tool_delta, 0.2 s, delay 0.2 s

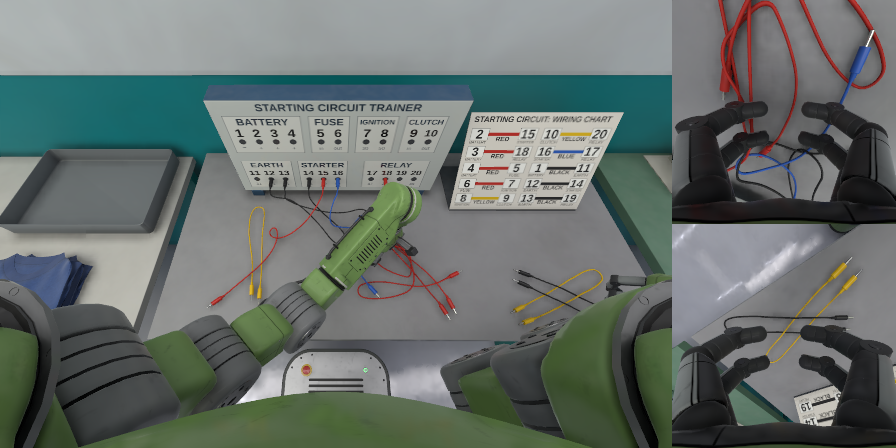R 638 617 145, 3 100 6, -88 0 48, 33, tips 19 -24 131, 18 24 131, -18 24 131, -18 -24 131. L 122 728 331, -3 100 3, -71 0 -71, 33, tips 19 25 131, 18 -24 131, -18 -24 131, -18 24 131. Base. Head 0 60. Camera 1592, 0 87 50, 100 0 0

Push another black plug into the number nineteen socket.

R500500500500500500499t500500500i500500500m500500500r500500500 L468500501501497499500i500500500m500500500r500500500 B500500500
